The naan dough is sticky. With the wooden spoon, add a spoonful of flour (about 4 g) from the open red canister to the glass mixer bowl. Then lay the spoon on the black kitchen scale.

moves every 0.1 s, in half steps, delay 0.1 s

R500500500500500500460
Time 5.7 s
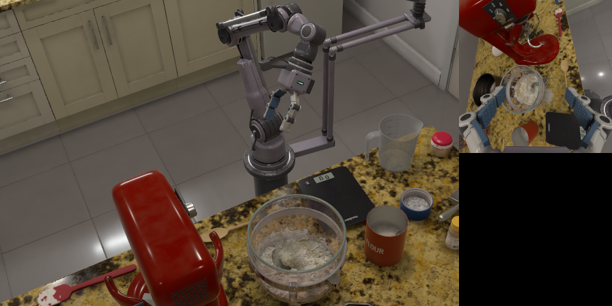C545 R505763534456574449468541586106

R497506502501500502460
R492516505501500502460
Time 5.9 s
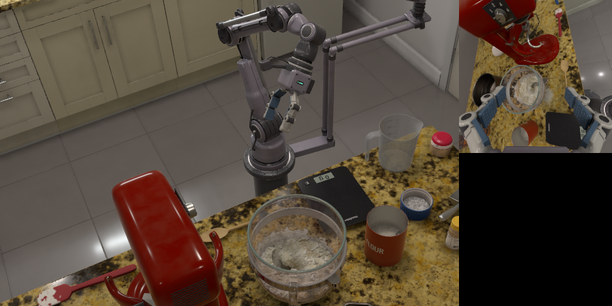C545 R505763534456574449468540586100

R483534511504500502460
R476554515508500505471
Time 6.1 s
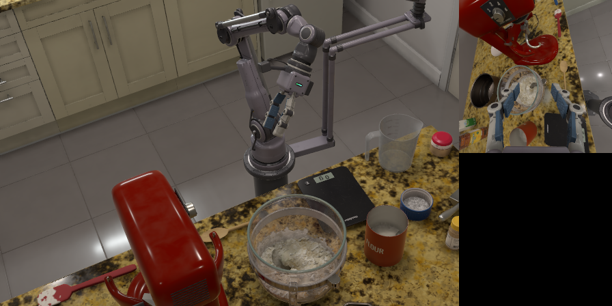C545 R503766534455573449468540586055

R470572519510502508500
R466586521511502510500
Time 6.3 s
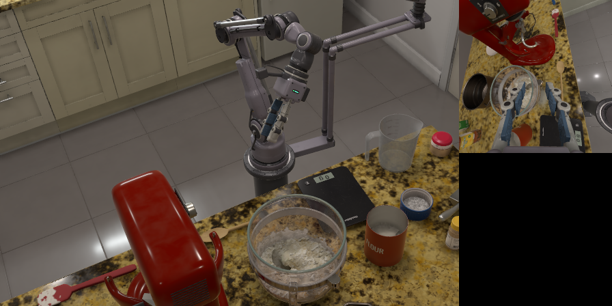C545 R500774537452574452467535588038

R465592520511502510500
R466596517513500509500
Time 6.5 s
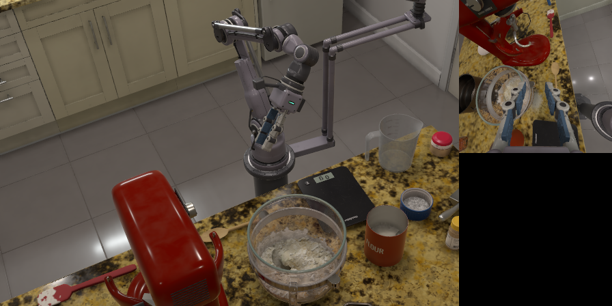C545 R497782538450574455466531589038

R467596511514500508500
R468598509514502508500
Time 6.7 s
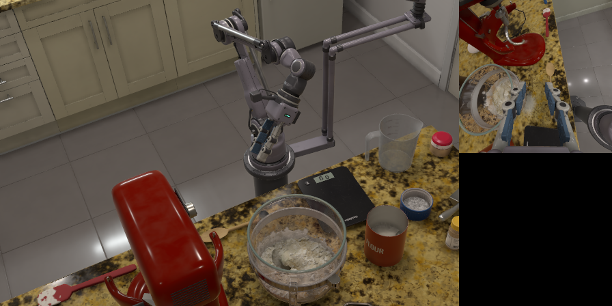C545 R493792540448574458465526590038

R469598503513502509500
R470598498513502506500
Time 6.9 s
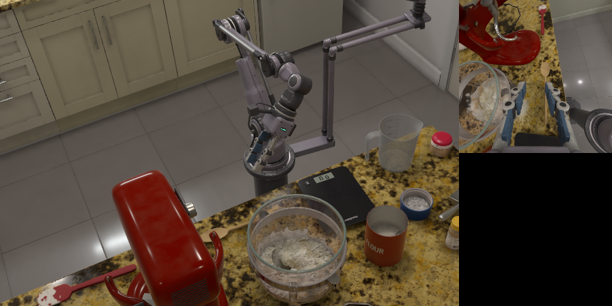C545 R489803541445575463466521592038

R470596493513502506500
R469596489513500506500
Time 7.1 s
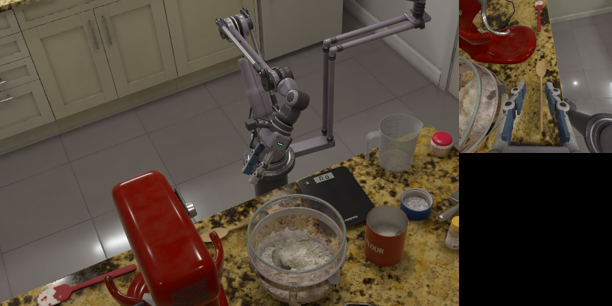C545 R486814540443575467466515593038

R472596485513500506500
R473594484512500504500
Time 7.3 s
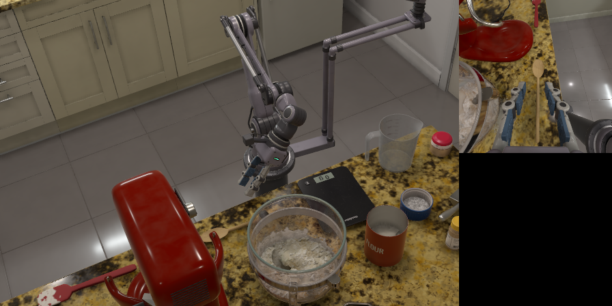C545 R482824539441575470465510593038

R475590483512500504500
R477586482511500502500
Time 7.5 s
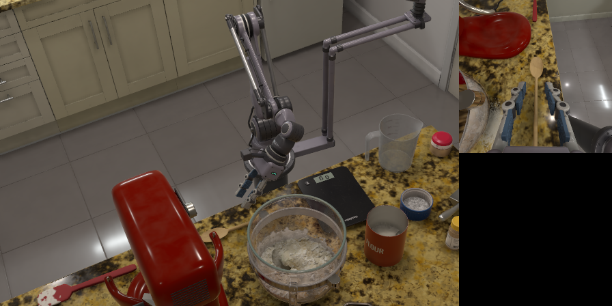C545 R479835537439575474465505594038

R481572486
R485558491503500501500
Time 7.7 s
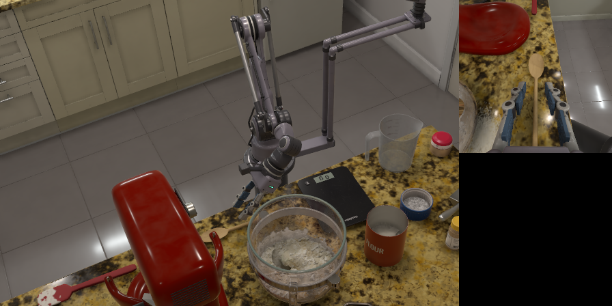C545 R477844535438575477465501594038

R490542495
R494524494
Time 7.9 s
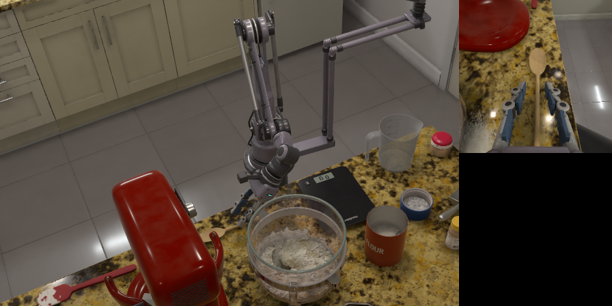C545 R475849534438575477465500594038

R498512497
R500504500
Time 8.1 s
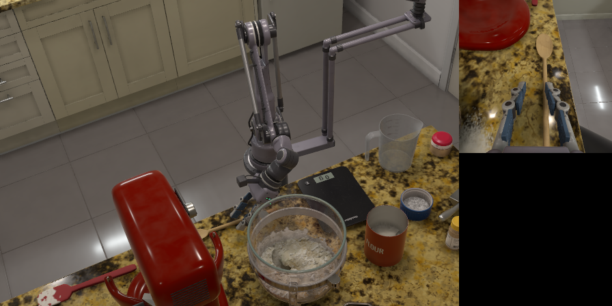C545 R475851534438575477465500594038

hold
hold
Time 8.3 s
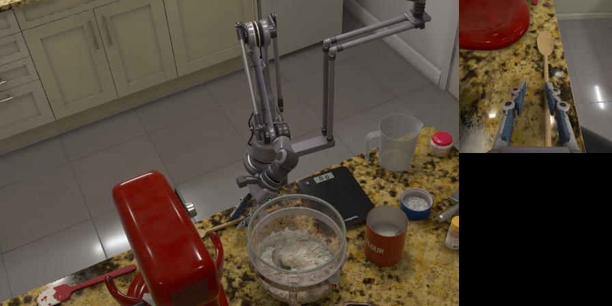C545 R475852534438575477466500594038

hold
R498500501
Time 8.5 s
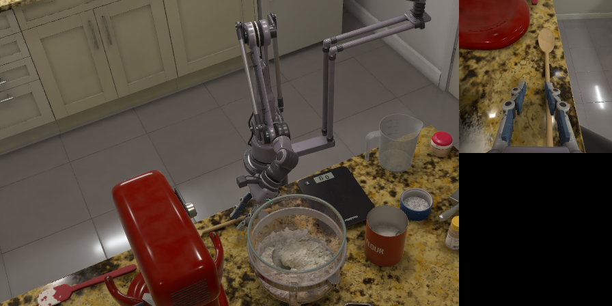C545 R475852534438575477466500594038

R493500500
R484500501
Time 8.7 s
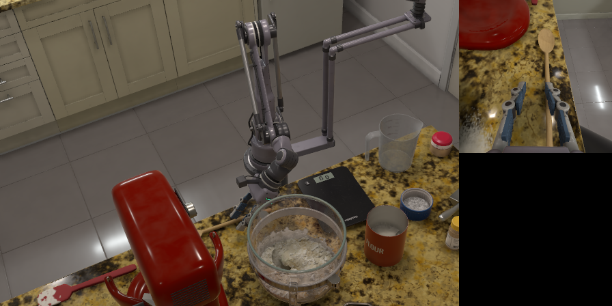C545 R475852534438575477466500594038

R468500501
R454502503
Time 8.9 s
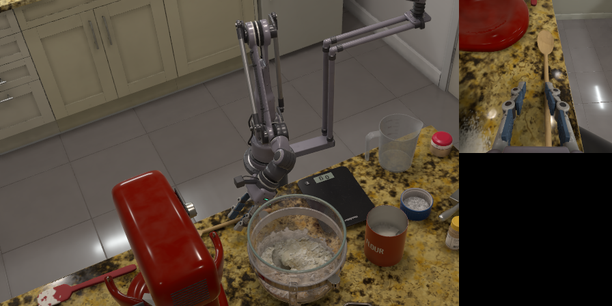C545 R472852534438575477465500594038

R450504503
R453506504
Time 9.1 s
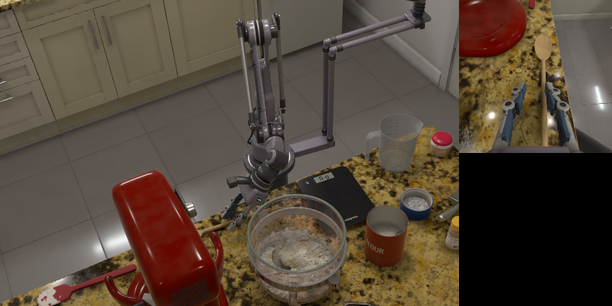C545 R467852534438575477466500594038

R466504502500500500500
R478504502
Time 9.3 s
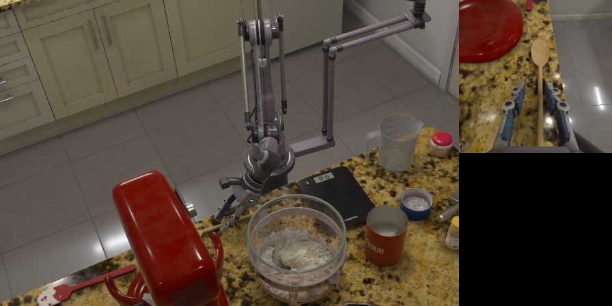C545 R462853534438575477466500594038

R490502499
R497500499
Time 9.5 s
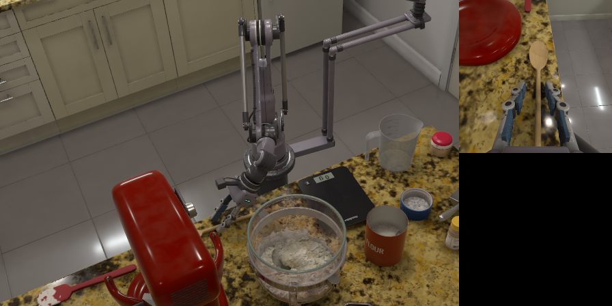C545 R460853535438575477465500594038

hold
hold
hold
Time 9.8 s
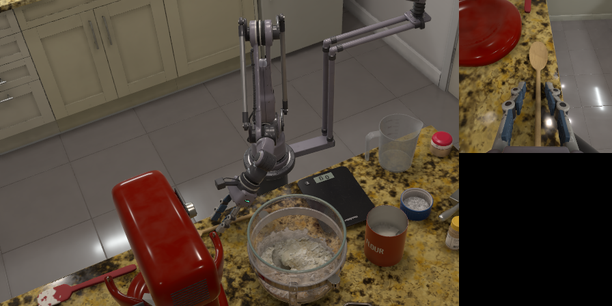C545 R460853534438575477466500594038

R496502500
R493506500
R492508498
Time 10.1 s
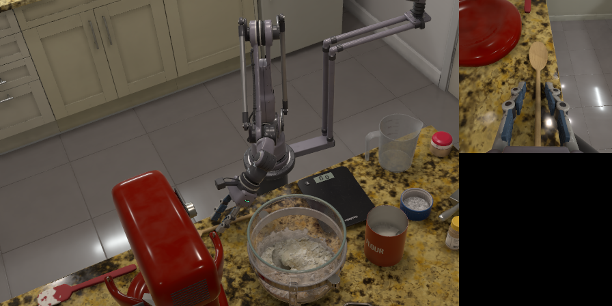C545 R460853534438575477466500594038

R492508498
R490506499
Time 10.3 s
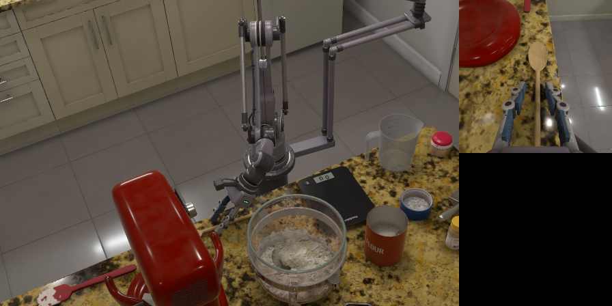C545 R459854534438575477466500594038

R490506499
R490508499
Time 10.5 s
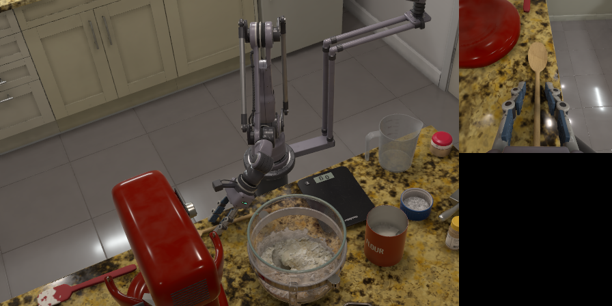C545 R458855534438575477466500594038

R493508500
R493506500
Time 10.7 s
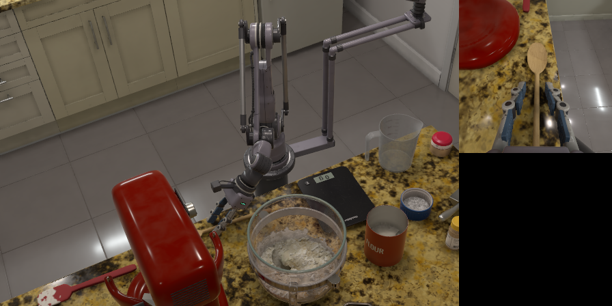C545 R457856534438575477466500594038

R496508500
R500510500
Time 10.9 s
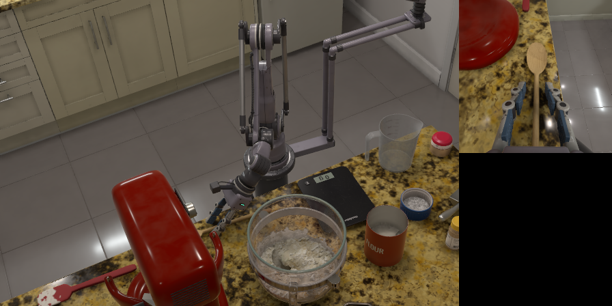C545 R456856534438575477465500594038

R500510500
R500508500
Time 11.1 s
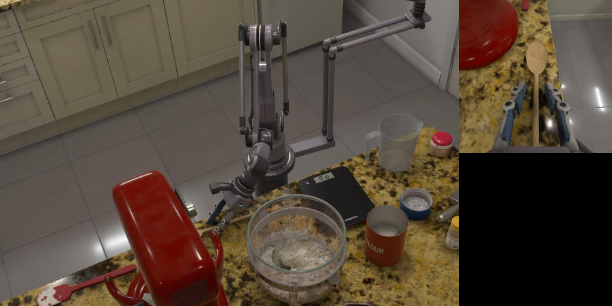C545 R456857534438575477466500594038

R500500500
hold
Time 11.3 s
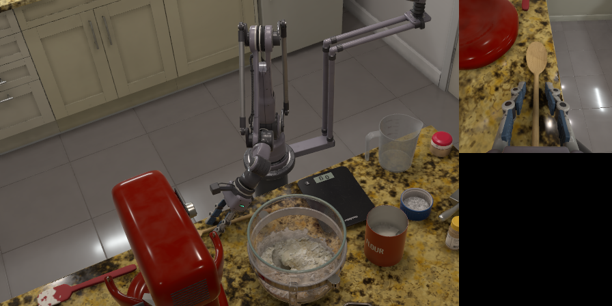C545 R456857534438575477465500594038

hold
hold
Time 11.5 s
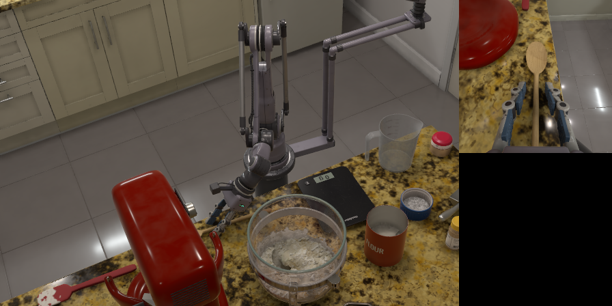C545 R456857534438575477466500594038

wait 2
R500500500500500500462
hold
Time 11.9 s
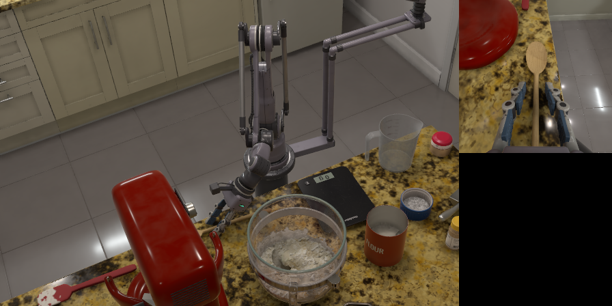C545 R456857534438575477466500594038

hold
hold
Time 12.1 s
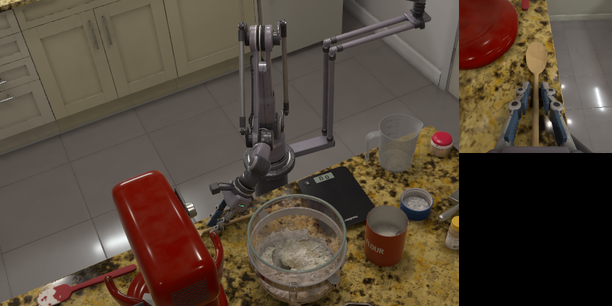C545 R456857534438575478466500594011

hold
hold
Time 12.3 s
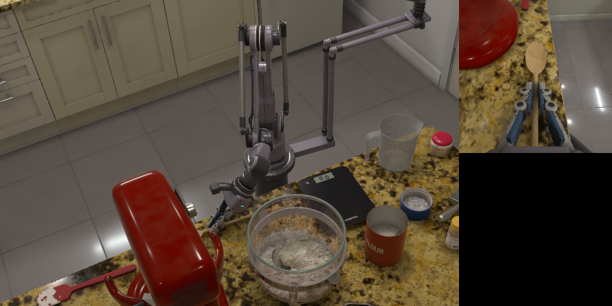C545 R456857534438575477466500594009

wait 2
R503488501500498500500
R505474504502496499500
R514454510503492498500
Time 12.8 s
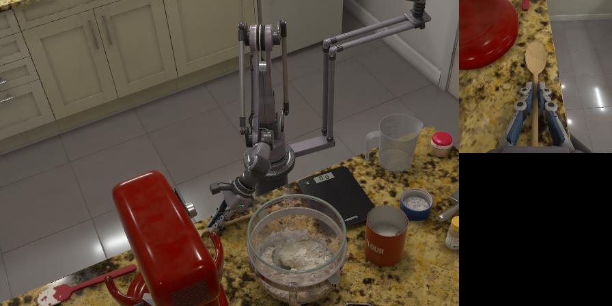C545 R456856534438575477465500594009

R522436517505488497500
R534426524507484496500
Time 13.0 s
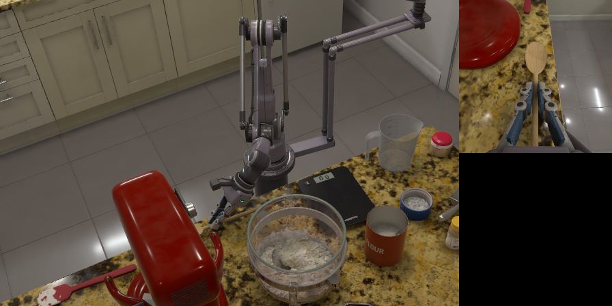C545 R458850536440577476462499592009

R543422527510478494500
R554422530512474493500
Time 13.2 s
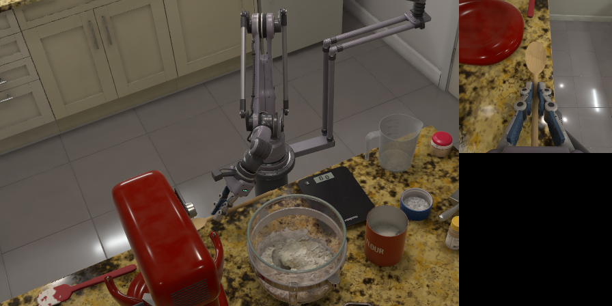C545 R461844537443578475458497591009

R564424533512472493500
R572426535513472494500
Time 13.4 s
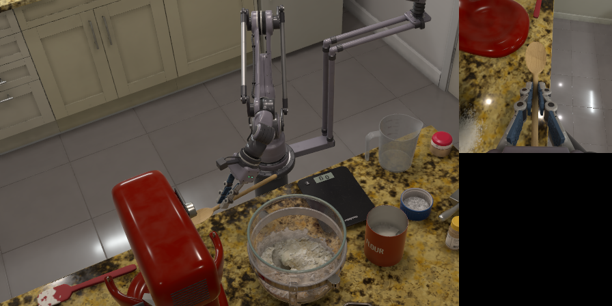C545 R467835541447581474449495586009

R580428533515470493500
R584432528515470490500
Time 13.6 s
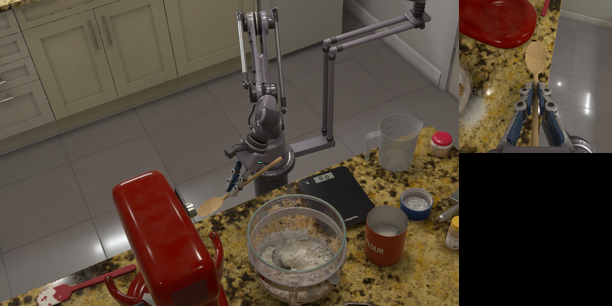C545 R474827545452583472440492580009

R586434524515470490500
R592438518515470490500
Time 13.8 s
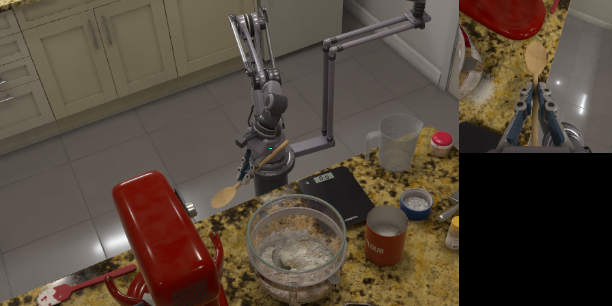C545 R483820548457586472432490572009

R596442513515470490500
R599444506515470490500
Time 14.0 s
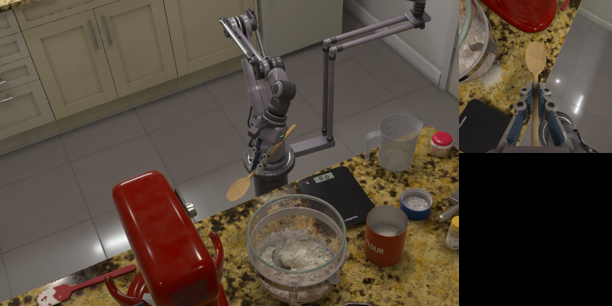C545 R492813550463589472424489564009

R602446500515470490500
R602450493515470490500
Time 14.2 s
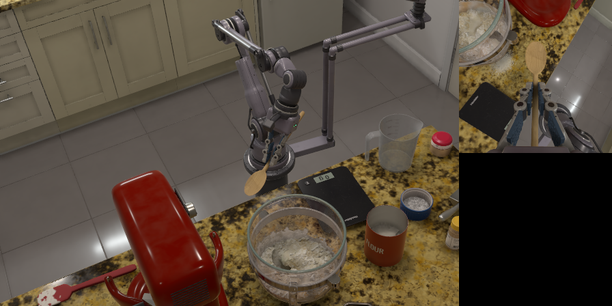C545 R503807551469591473417488555009

R602454485515470490500
R604460477514470491500
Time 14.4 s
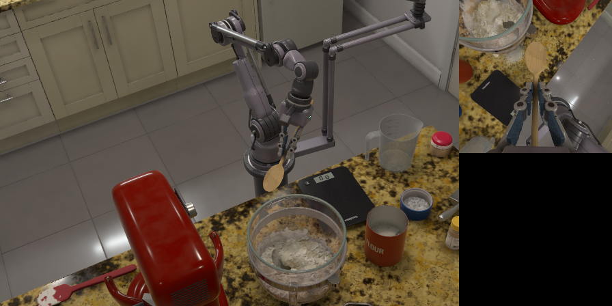C545 R514802550475594475411488544009

R604464470514468491500
R604468463515470490500
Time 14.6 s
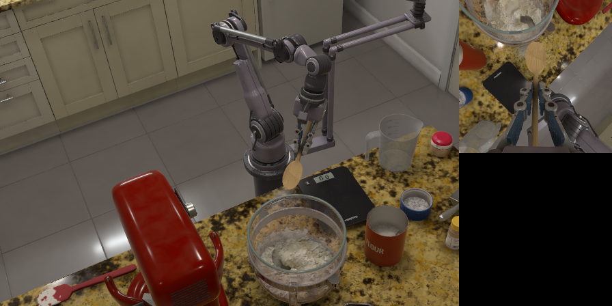C545 R524797548480595478407488534009

R604474455514470489500
R599482447512470490500
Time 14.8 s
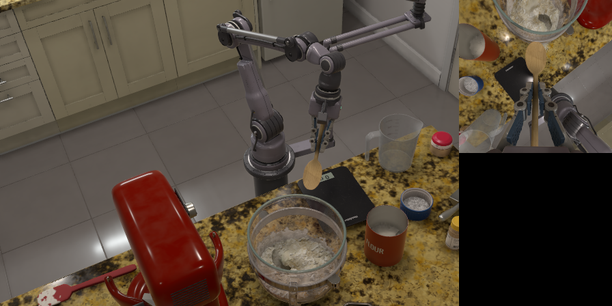C545 R535794545485597481403490523009

R596490442512470490500
R590500436514470491500
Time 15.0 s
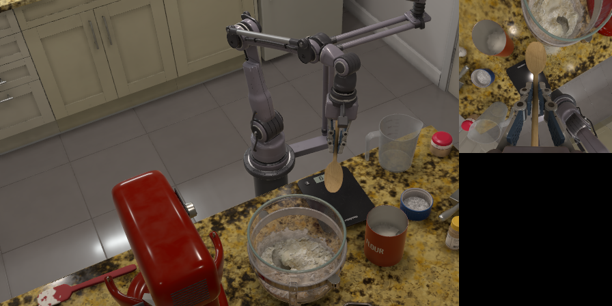C545 R549791538492599486401493508009

R582512434514472491500
R569526437512474493500
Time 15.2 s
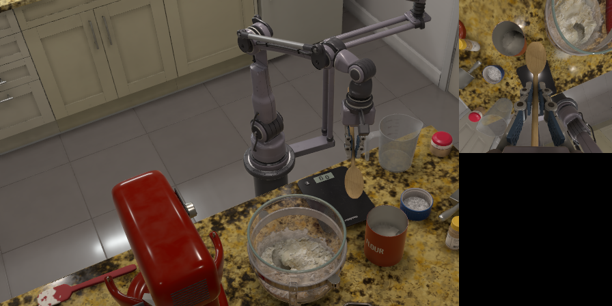C545 R556791533495599489400495500009

R556536446509478492500
R540540458507482493500
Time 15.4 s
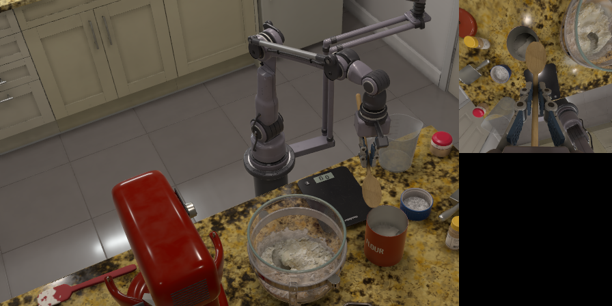C545 R564794526498600494401498490009

R525538472504488495500
R512528485503494498500
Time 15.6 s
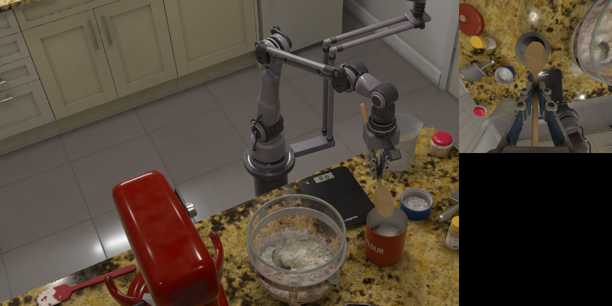C545 R568798521501600497402500483009

R506518494
R501508497
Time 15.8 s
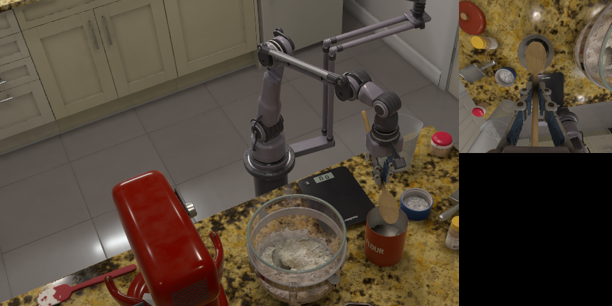C545 R570802519502600499402502480009

hold
R500500500
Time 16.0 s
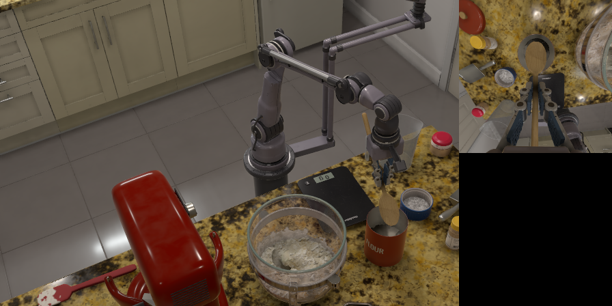C545 R570803519502600499402502480009

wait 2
R501506497503500501500
R502514492508500502500
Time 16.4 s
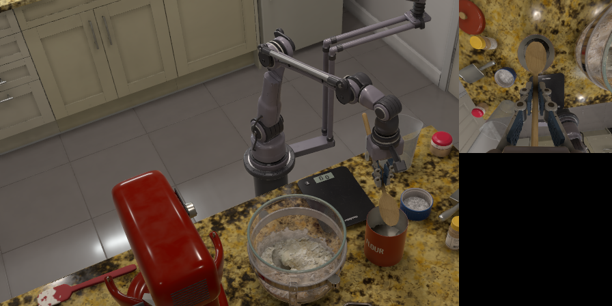C545 R570803519502600499402502480009

R501526487514500503500
R503538486519500504500
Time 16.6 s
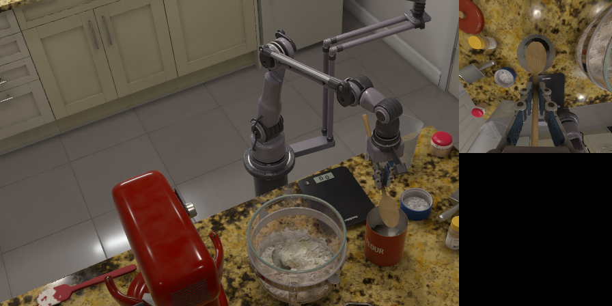C545 R570804518501600501402502480009

R504550483519500504500
R504556483519500504500
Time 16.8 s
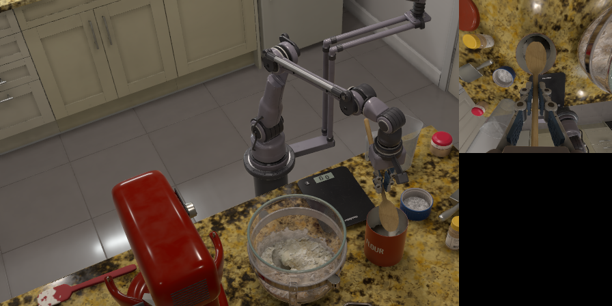C545 R571808517500600508402502480009

R502558485519500504500
R504556483519500504500
